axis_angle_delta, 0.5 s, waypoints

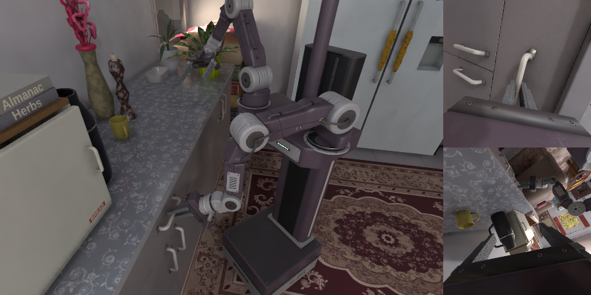R 249 -385 456, 77 51 -39, -47 86 21, 110. L 536 -60 76, 61 -62 -50, 35 -36 86, 13. Camera 736 564 819, -46 -68 -57, -83 56 1

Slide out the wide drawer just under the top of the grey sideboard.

right position: 0.0 0.2 0.0; rotation: -0.50 -0.28 0.82 0.1
left position: -4.3 4.4 0.0; rotation: -0.12 -0.75 0.65 0.1; gripper: 0.0
